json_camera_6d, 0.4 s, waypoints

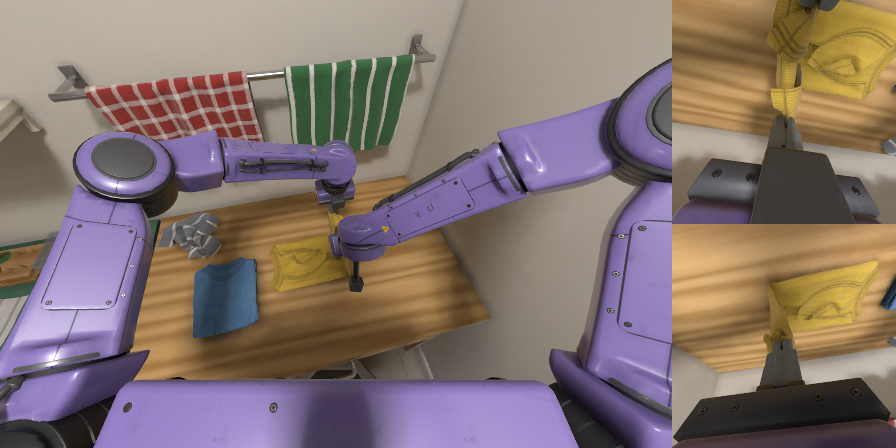R 24 58 607, -10 18 98, -97 19 -14, 2. L -8 -48 685, -5 40 91, -97 19 -14, 3. Base. Head 0 54. Camera 1507, 0 -58 -81
{"right": {"position": [0.024, 0.058, 0.607], "rotation": [0.211, 0.965, -0.153, -0.972, 0.191, -0.137], "gripper": 0.002}, "left": {"position": [-0.008, -0.048, 0.685], "rotation": [0.231, 0.896, -0.380, -0.972, 0.192, -0.137], "gripper": 0.003}, "base": [0.000, 0.000, 0.000], "head": [0.001, 0.951]}

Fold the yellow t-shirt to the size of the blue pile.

{"right": {"position": [0.004, 0.066, 0.611], "rotation": [0.212, 0.965, -0.153, -0.972, 0.191, -0.138], "gripper": 0.001}, "left": {"position": [-0.029, -0.041, 0.689], "rotation": [0.231, 0.896, -0.379, -0.972, 0.192, -0.137], "gripper": 0.000}, "base": [0.000, 0.000, 0.000], "head": [0.003, 0.950]}
